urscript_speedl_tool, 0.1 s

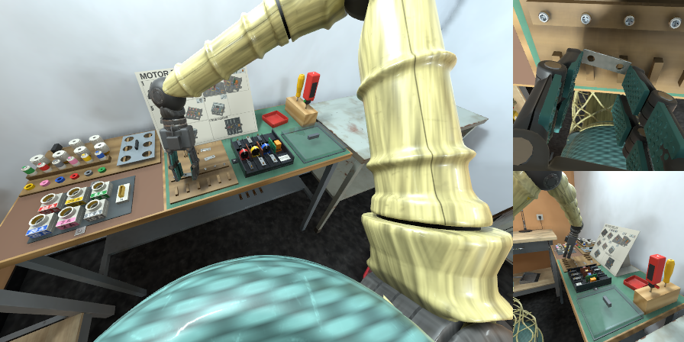R -227 416 372, 3 93 -37, 100 0 10, 41. Camera 482, 0 74 67, 100 0 0

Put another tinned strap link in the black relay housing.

speedl(in_tool([0.017, 0.095, -0.028, 0.26, 0.00, 0.62]), a=5)
rq_move(184)
